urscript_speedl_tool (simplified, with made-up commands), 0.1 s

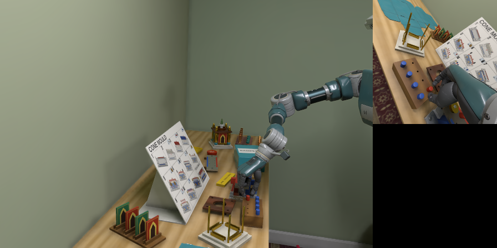R 249 547 1179, 0 100 0, -95 0 -32, 10, tips 15 28 124, 15 65 125, 7 42 71, -10 42 62, -21 39 58. Base. Camera 617, 1 24 97, 100 -3 0

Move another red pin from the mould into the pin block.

speedl(in_tool([-0.077, -0.024, -0.128, -0.01, -0.01, -0.17]), a=5)
rq_move(228)
set_thumb([0.000, 0.000, 0.000])
set_index([0.000, 0.000, 0.000])
set_middle([0.001, -0.003, 0.014])
set_ring([0.000, 0.000, 0.000])
set_little([-0.004, -0.003, 0.019])
set_base([0.000, 0.000, 0.00])
